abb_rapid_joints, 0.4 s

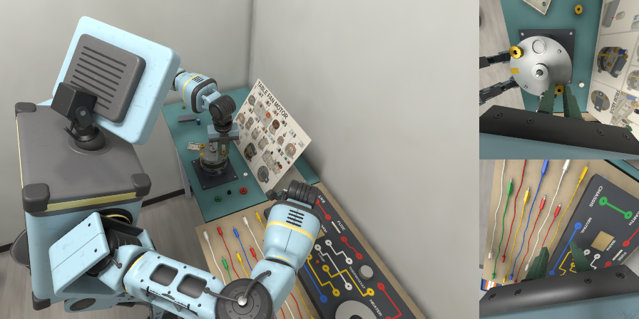R joints 140 58 -117 100 -77 84 -83, 497 -355 1013, -1 -1 -100, 86 52 -1, 42. L joints 122 22 -96 94 98 -86 -39, 498 66 994, 0 -1 -100, 94 -35 0, 17. Torso joints 438. Base. Camera 158 -608 1794, 35 56 -75, 87 -50 3
T_ROB_R: MoveAbsJ [139.5,57.7,-117.5,99.8,-77.1,83.9,-83.0], vmax, fine, tool0;
T_ROB_R: g_MoveTo 41.7;
T_ROB_L: MoveAbsJ [121.6,21.9,-96.4,93.6,98.0,-85.9,-39.4], vmax, fine, tool0;
T_ROB_L: g_MoveTo 16.8;
Set_torso [438.3];
Set_base [0.0,0.0,0.0];

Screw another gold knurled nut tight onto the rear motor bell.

T_ROB_R: MoveAbsJ [139.2,57.6,-117.6,99.7,-77.2,83.7,-83.1], vmax, fine, tool0;
T_ROB_L: MoveAbsJ [120.1,21.8,-94.9,93.4,96.8,-87.2,-92.0], vmax, fine, tool0;
T_ROB_L: g_MoveTo 0.0;
Set_torso [439.6];
Set_base [0.1,0.1,0.0];
